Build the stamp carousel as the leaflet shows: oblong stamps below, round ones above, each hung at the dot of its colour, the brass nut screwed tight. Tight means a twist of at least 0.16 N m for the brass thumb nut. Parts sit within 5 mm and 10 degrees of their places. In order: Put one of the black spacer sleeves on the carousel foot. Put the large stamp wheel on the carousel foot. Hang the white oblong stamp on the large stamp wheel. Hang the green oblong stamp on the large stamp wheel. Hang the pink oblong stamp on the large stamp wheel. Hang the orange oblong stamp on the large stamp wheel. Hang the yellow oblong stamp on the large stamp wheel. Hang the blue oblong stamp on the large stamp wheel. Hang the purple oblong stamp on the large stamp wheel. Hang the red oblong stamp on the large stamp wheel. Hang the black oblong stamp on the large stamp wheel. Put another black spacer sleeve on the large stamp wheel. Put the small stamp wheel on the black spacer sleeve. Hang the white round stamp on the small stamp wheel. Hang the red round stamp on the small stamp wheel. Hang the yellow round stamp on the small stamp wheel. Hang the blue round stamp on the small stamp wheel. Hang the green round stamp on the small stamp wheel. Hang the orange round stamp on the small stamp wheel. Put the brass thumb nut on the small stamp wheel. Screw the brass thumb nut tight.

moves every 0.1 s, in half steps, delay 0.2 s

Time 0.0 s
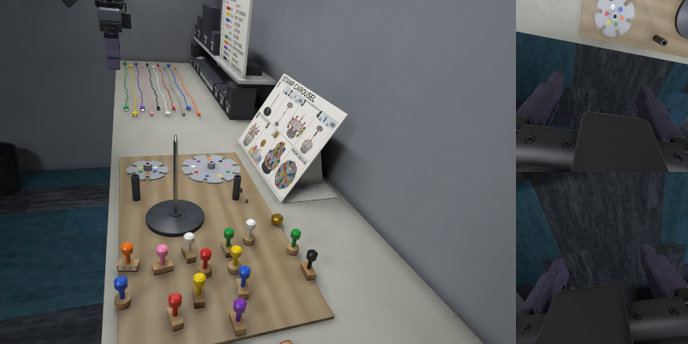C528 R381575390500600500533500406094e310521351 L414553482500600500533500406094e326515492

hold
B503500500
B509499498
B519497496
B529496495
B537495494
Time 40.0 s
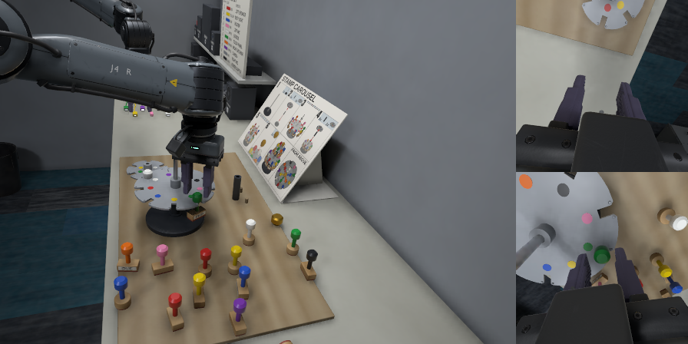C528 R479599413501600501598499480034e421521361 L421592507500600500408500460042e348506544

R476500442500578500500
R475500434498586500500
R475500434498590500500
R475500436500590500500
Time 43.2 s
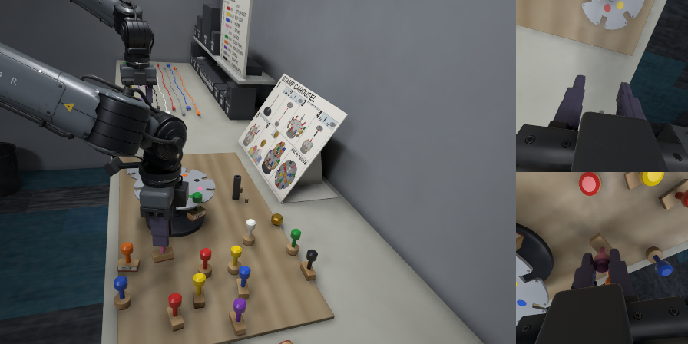C528 R468604384501600500501500400021e390517366 L421592507500600500408500460042e348506544

R511450511500518502500
R518482523498534502500
R533496538498556502500
R544498549500576500500
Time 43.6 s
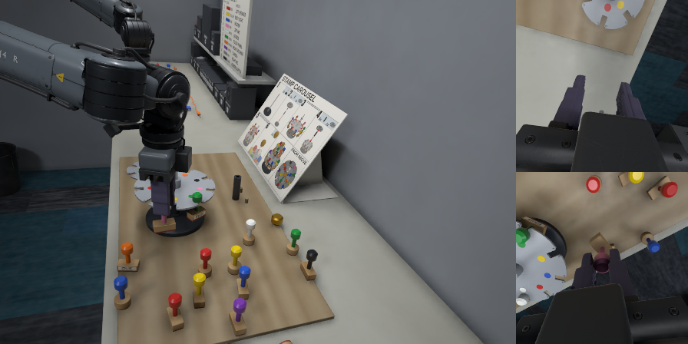C528 R470592387500600500487500401021e390522387 L421592507500600500408500460042e348506544

R548498559500586498500
R550500559500588500500
R550500559500590500500
R551498563500590498500
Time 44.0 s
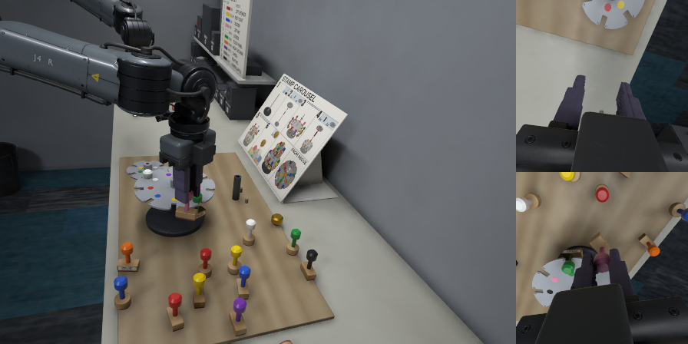C528 R480592399499600500431500428021e395523389 L421592507500600500408500460042e348506544

R547500563500590498500
R545500563500590500500
R537498568500588500500
R527498568500584500500
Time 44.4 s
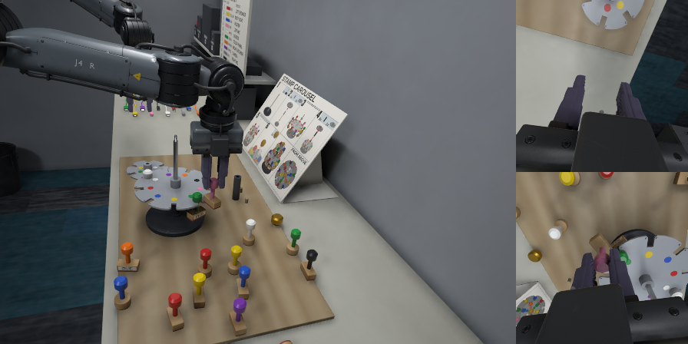C528 R491592413499600500401499489021e405526388 L421592507500600500408500460042e348506544

R514500557500570500500
R507502544500554498500
R502510526500530498500
R501518510500512500500
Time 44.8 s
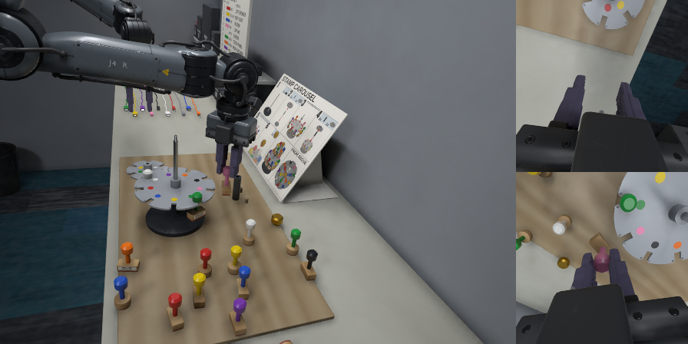C528 R495592425500600500409500542021e412527389 L421592507500600500408500460042e348506544

R500532502
R500540500
R500528500
R500510500
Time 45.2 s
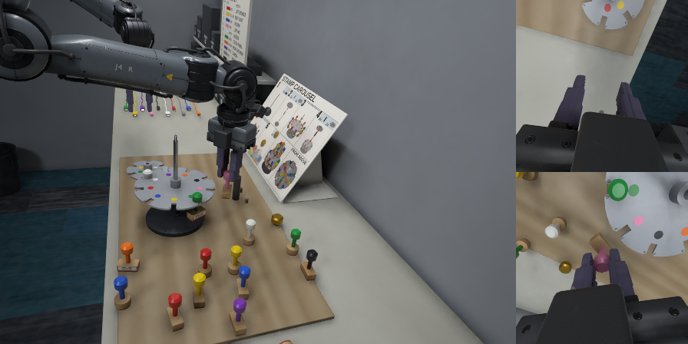C528 R494599427499600500412500547021e414527390 L421592507500600500408500460042e348506544

hold
hold
hold
R496502500
R488504499
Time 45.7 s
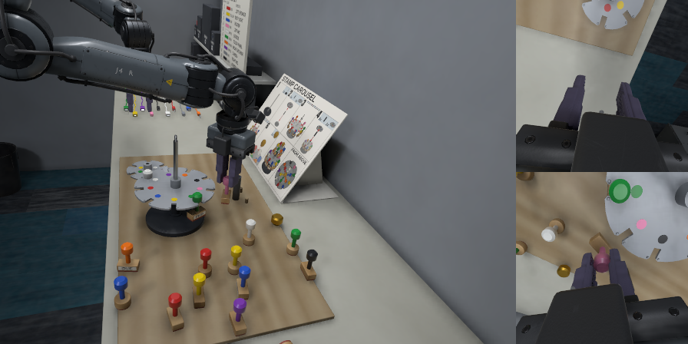C528 R495600427500600500412500547021e414527390 L421592507500600500408500460042e348506544

R476506500e485498485
R468510500
R464512499
R464512501
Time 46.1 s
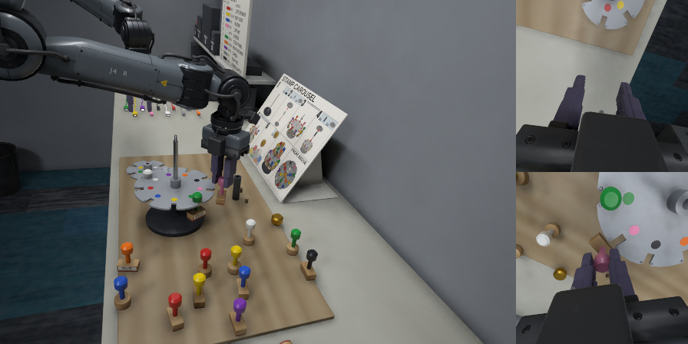C528 R489602426500600500411500547021e411526388 L421592507500600500408500460042e348506544

R474512502
R486510501500502500513
R494508500
R498508500
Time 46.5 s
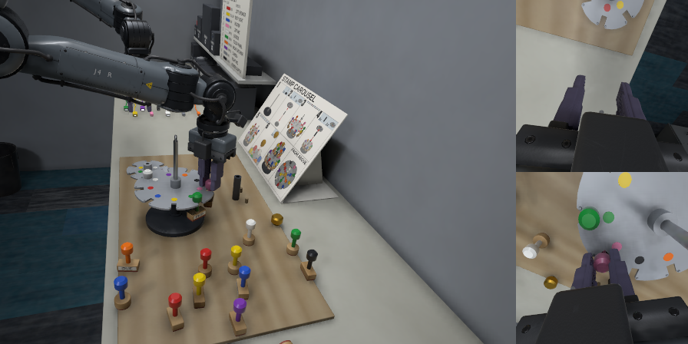C528 R484604427500600500412500547021e407526386 L421592507500600500408500460042e348506544

R500504500
hold
hold
hold
hold
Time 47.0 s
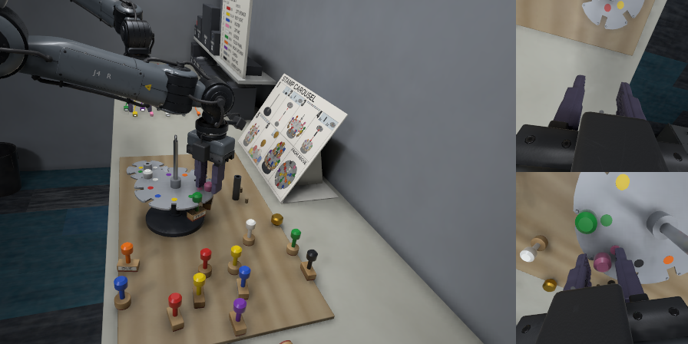C528 R484605427500600500412500547034e407526386 L421592507500600500408500460042e348506544

hold
R500484500
R500470498500498500500
R505470490500492500500
R509478479500484500500
R504488450500462500500
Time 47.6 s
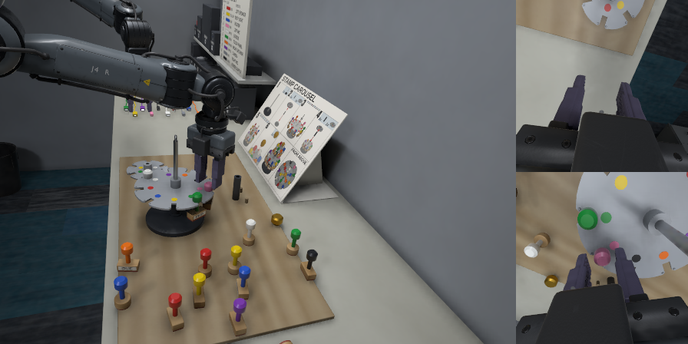C528 R484600426500600500411500545034e406526385 L421592507500600500408500460042e348506544

R490496420500440500500
R457500407500424500500
R427502409500416500500
R410502412500412500500e419468466
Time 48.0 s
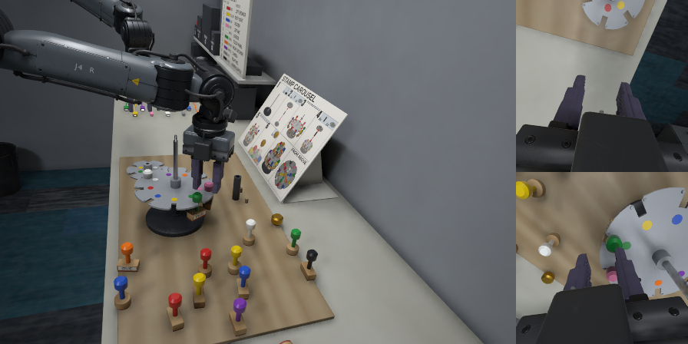C528 R479598408500600500400500496034e397524383 L421592507500600500408500460042e348506544

R408500414500412500500
R410500418500416500500
R417504428500422500500
R438518444500442502500
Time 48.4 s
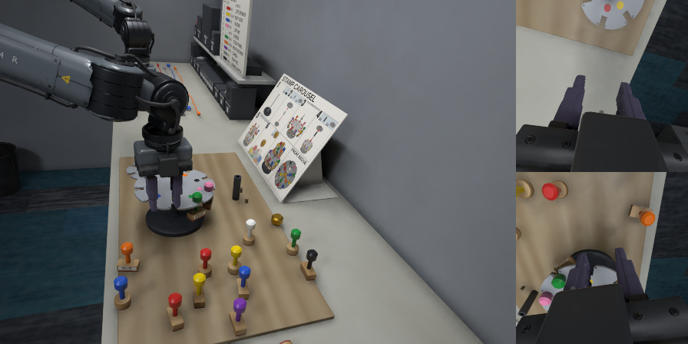C528 R461598392501600500419501442034e380515373 L421592507500600500408500460042e348506544

R461534463500462502500e502468422
R481542485500482500500e516482441
R494540494500494500500
R498524500
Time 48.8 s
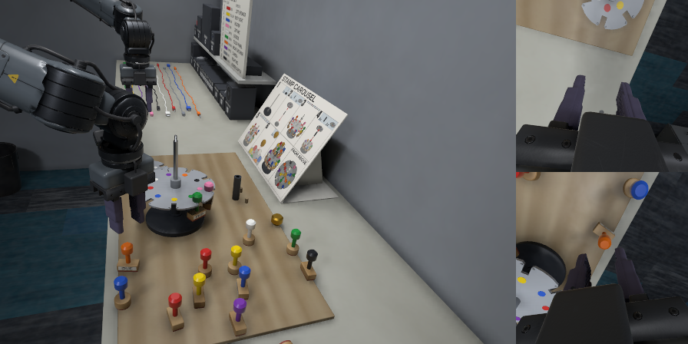C528 R451606383500600500442500419034e379508357 L421592507500600500408500460042e348506544

hold
hold
R500516502
R500534504500502500500
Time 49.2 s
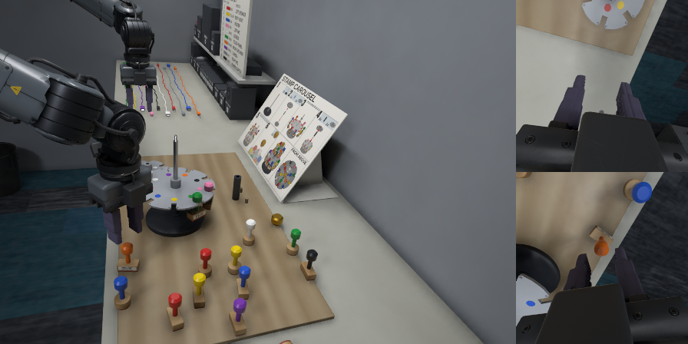C528 R451608383500600500442500418034e380508356 L421592507500600500408500460042e348506544

R502542502
R500542500500500500466
R500528498
R500512500
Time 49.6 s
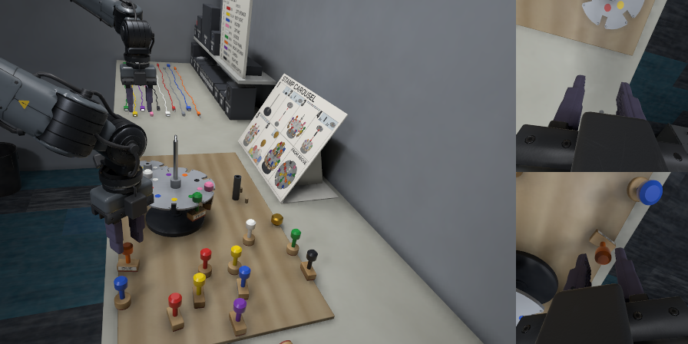C528 R451616383500600500442500419034e384510356 L421592507500600500408500460042e348506544

hold
hold
hold
hold
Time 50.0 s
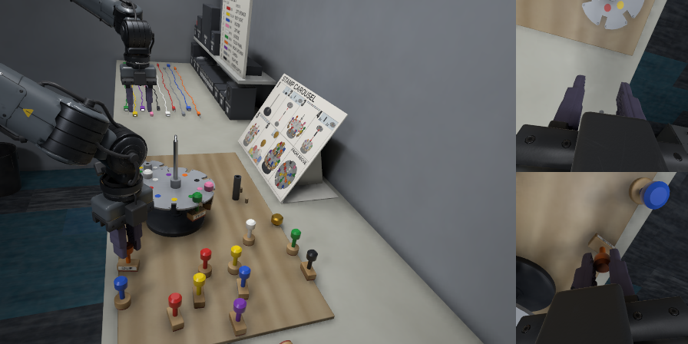C528 R451618383500600500442500419021e385511356 L421592507500600500408500460042e348506544

hold
R500486500
R500468500
R498436500
R498406502e459486517
R500402502
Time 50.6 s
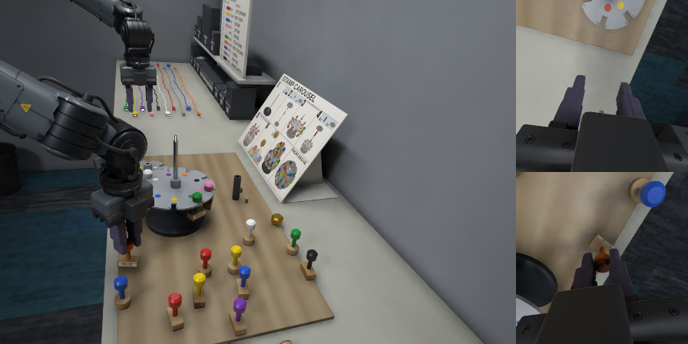C528 R451610383500600500442500419021e381509357 L421592507500600500408500460042e348506544

R498418502500496500500
R491450519500482500500
R485480537498466500500
R476496562498444500500
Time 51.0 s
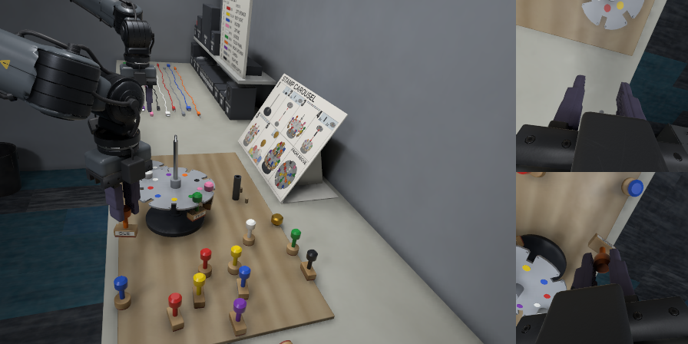C528 R451593384501600501444501417021e374508363 L421592507500600500408500460042e348506544

R464500585500424500500e561480401
R457500597502414500500e592488405
R455500601502410502500e610506434
R457500603502410502500e612524474
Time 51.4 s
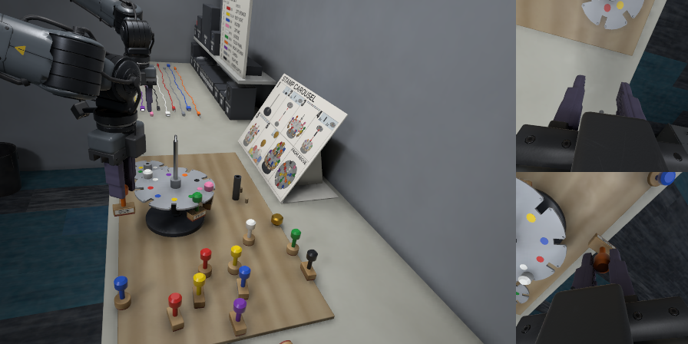C528 R444592400500600499489499401021e387504344 L421592507500600500408500460042e348506544

R461502603500410500500e601540511
R475502606500408500500e574554551
R496500609500408502500e544562585
R520498609500410502500e520560609
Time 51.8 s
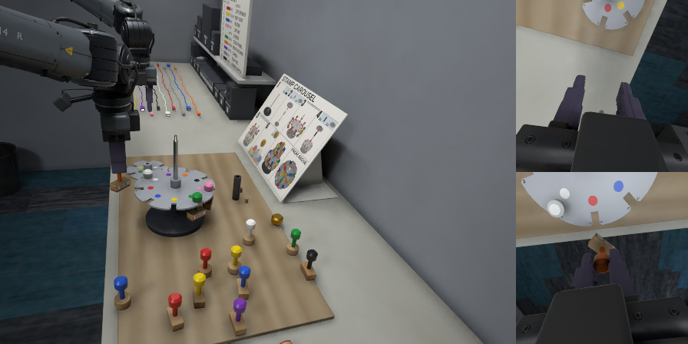C528 R435592425501600499562499422021e409512345 L421592507500600500408500460042e348506544

R537500602500410500500e510554620
R557500590500410500500e515546621
R576498577500410500500e524532619
R590498560500412500500e538520606
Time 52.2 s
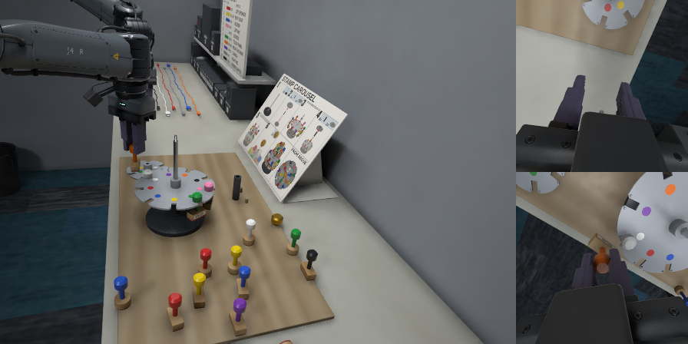C528 R441592445500600500596500472021e414524370 L421592507500600500408500460042e348506544

R597500541500414500500e544510583
R590500520500422500500e538504555
R575498507500434500500e534500532
R550502498500456498500e527498510
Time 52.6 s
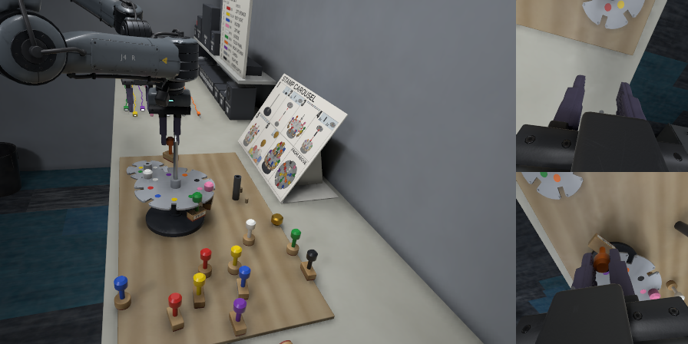C528 R461592456500600500593500537021e422527389 L421592507500600500408500460042e348506544

R526508496500478498500e524498492
R508528497
R502542500
R502534498
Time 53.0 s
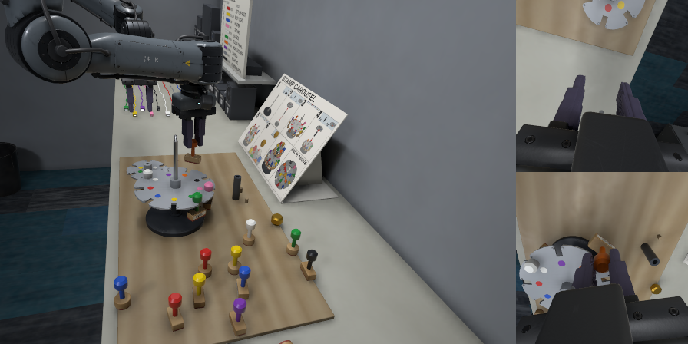C528 R470594457500600500578500562021e429526388 L421592507500600500408500460042e348506544

R500518498
hold
hold
hold
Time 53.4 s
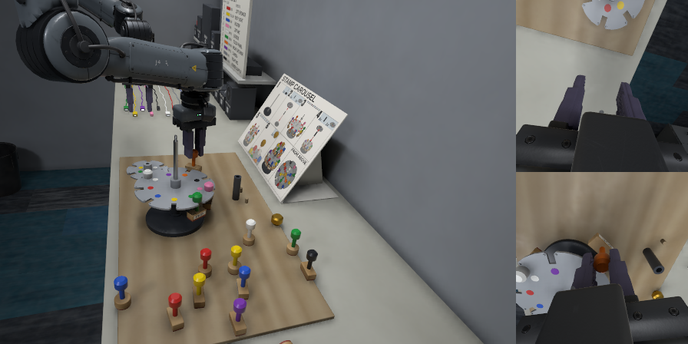C528 R470600456500600500579500562021e435525384 L421592507500600500408500460042e348506544

hold
hold
R500502496500488500500
R499504488500476500500
R498506476500482500500
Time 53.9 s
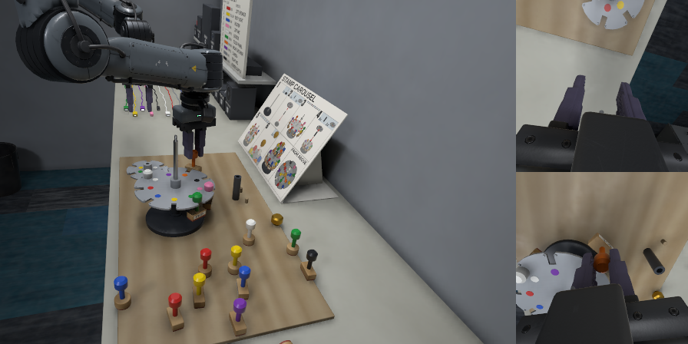C528 R470600456500600500576500565021e435525384 L421592507500600500408500460042e348506544

R496508468
R493510462500498500500
R493510464
R496512474
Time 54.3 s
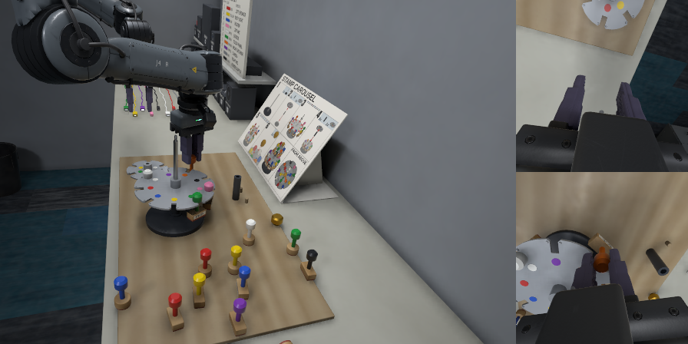C528 R469602449501600500570500571021e436524378 L421592507500600500408500460042e348506544

R497512486500500500513
R500508494
R500506498
hold
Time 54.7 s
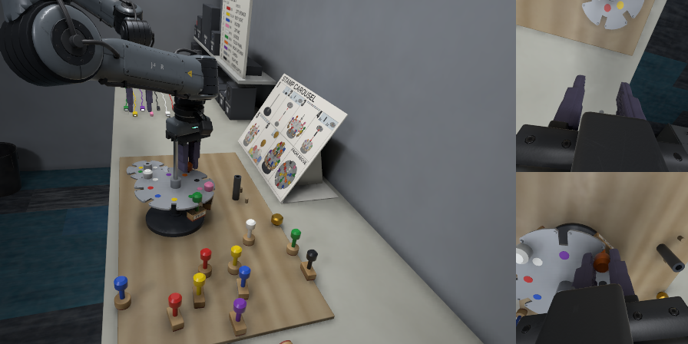C528 R469604446501600500570500571021e437523373 L421592507500600500408500460042e348506544

hold
hold
hold
hold
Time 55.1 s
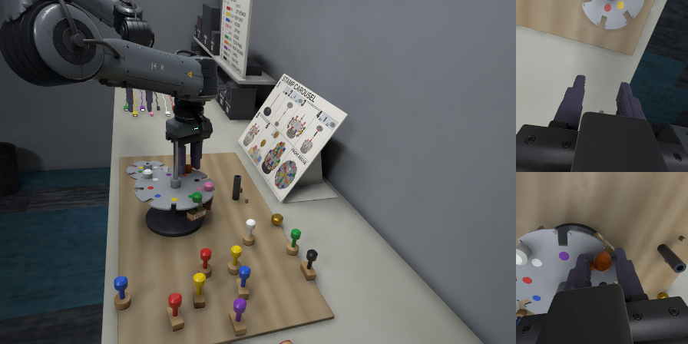C528 R469605446501600500570500571034e437523373 L421592507500600500408500460042e348506544

hold
R500486500
R500470502
R508470505500506500500
R522478504500514502500
R552486494500530502500
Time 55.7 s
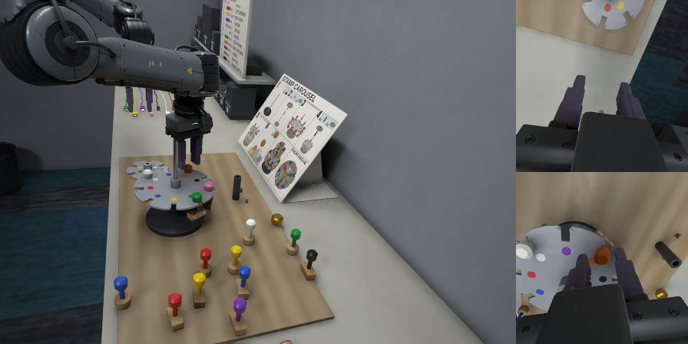C528 R470599446501600500573500569034e434524375 L421592507500600500408500460042e348506544

R577496477498548500500
R580500440498562500500
R566500407500570500500
R536500385500572500500
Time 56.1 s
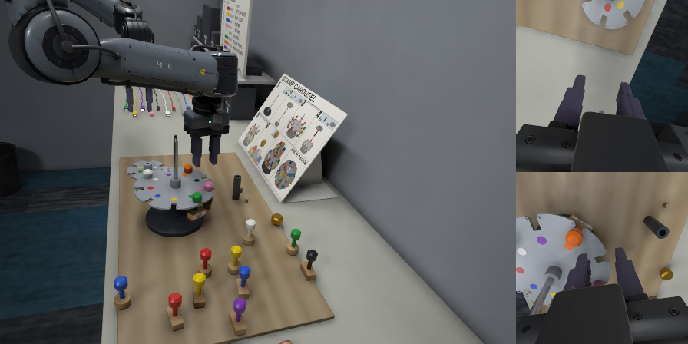C528 R484598440500600500591500542034e433525380 L421592507500600500408500460042e348506544

R513500377500572498500
R503500375500572498500
R501500374498572500500
R501500374498572500500e444498496
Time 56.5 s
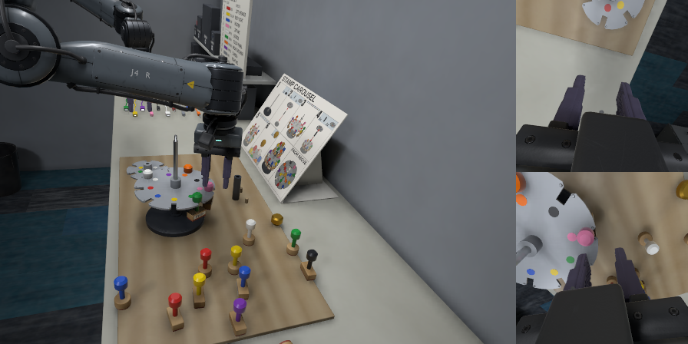C528 R488598410500600500598500480034e421525373 L421592507500600500408500460042e348506544

R499500376500570500500
R497500376500570500500
R500502380498568500500
R501508400498558500500
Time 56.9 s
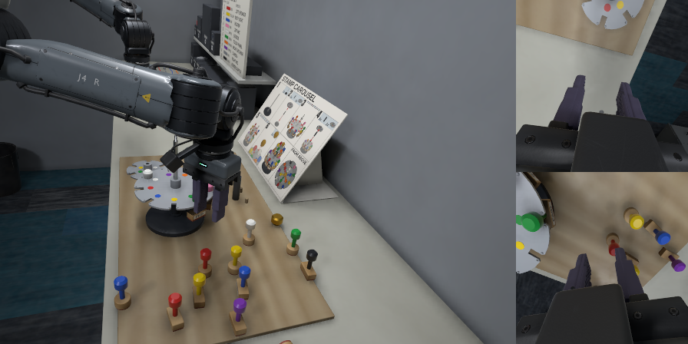C528 R488598385500600501578501437034e411525374 L421592507500600500408500460042e348506544

R501518426500544500500
R501536458500526500500
R501548482498510500500
R500536494498502498500
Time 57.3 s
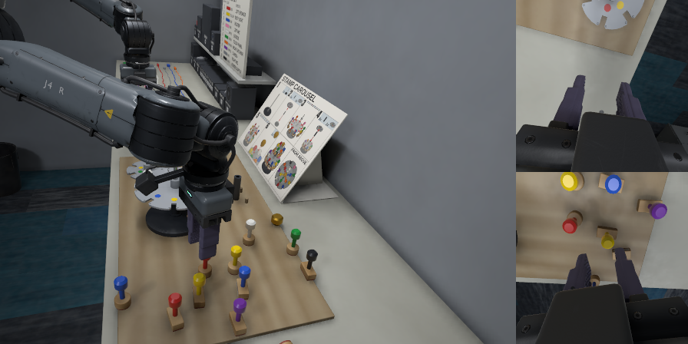C528 R488603368499600501551501414034e410524371 L421592507500600500408500460042e348506544

R500516498
hold
hold
hold
